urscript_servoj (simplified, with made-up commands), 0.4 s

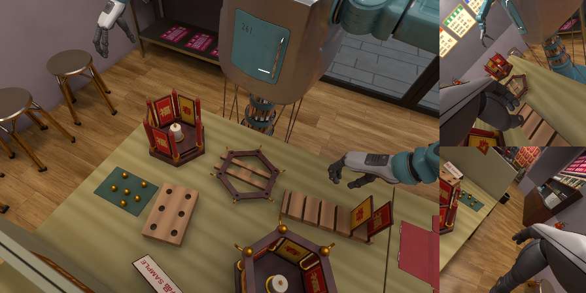R joints 19 104 -24 133 63 -46 54, 400 -380 1035, 0 0 -100, 100 0 0, 96, tips 15 -12 123, 24 105 124, 6 106 125. L joints 74 96 -84 102 128 -68 -88, 325 431 973, 1 -1 -100, -15 99 -2, 18, tips 15 -31 125, 23 -63 126, 7 -64 126. Torso joints 342. Base. Camera 762 377 1500, -47 -38 -80, -66 75 3
right: servoj([0.3267, 1.8223, -0.4149, 2.3170, 1.1021, -0.8095, 0.9375])
right: rq_move(0)
right: set_thumb([0.015, -0.012, 0.123])
right: set_index([0.024, 0.105, 0.124])
right: set_middle([0.006, 0.106, 0.125])
left: servoj([1.2850, 1.6717, -1.4687, 1.7881, 2.2404, -1.1810, -1.5404])
left: rq_move(207)
left: set_thumb([0.015, -0.031, 0.125])
left: set_index([0.023, -0.063, 0.126])
left: set_middle([0.007, -0.064, 0.126])
set_torso([0.342])
set_base([0.000, 0.000, 0.0000])

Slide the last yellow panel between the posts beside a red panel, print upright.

right: servoj([0.3332, 1.8330, -0.4148, 2.3192, 1.1135, -0.8059, 0.9353])
left: servoj([1.3034, 1.7244, -1.5259, 1.5732, 2.3167, -1.1972, -1.6070])
left: set_thumb([0.015, -0.030, 0.125])
set_torso([0.340])
